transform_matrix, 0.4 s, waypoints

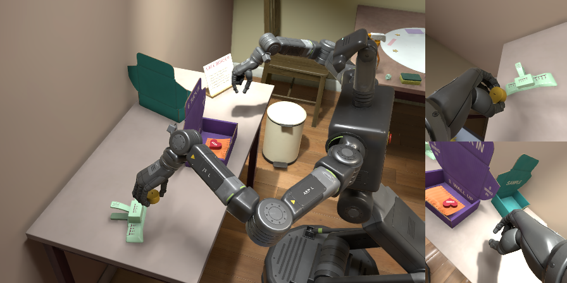R 522 -205 944, -6 16 -99, 93 37 0, 6, tips 15 31 124, 16 62 125, 6 43 74, -10 40 66, -22 39 60. L 546 483 968, 0 0 -100, -77 -64 0, 34, tips 15 -21 124, 22 -70 125, 4 -70 125, -12 -64 121, -27 -66 109. Base. Camera 68 1172 1861, 30 -71 -64, -92 -40 2
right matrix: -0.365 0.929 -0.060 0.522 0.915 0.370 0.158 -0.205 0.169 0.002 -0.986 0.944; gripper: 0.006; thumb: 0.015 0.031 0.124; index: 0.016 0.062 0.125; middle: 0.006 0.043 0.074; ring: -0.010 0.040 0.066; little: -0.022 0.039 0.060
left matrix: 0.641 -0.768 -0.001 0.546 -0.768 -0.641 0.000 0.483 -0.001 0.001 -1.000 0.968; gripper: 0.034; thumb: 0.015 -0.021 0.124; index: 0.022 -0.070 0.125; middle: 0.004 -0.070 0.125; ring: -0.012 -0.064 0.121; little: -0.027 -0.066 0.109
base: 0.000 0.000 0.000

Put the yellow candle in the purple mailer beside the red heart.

right matrix: -0.365 0.929 -0.061 0.522 0.916 0.370 0.157 -0.205 0.168 0.002 -0.986 0.944; gripper: 0.007; thumb: 0.016 0.031 0.124; index: 0.015 0.062 0.125; middle: 0.006 0.044 0.074; ring: -0.010 0.040 0.067; little: -0.021 0.039 0.060
left matrix: 0.641 -0.768 -0.002 0.546 -0.768 -0.641 0.001 0.483 -0.002 0.001 -1.000 0.968; gripper: 0.019; thumb: 0.016 -0.033 0.122; index: 0.021 -0.062 0.124; middle: 0.004 -0.066 0.124; ring: -0.012 -0.065 0.121
base: -0.016 -0.032 0.139
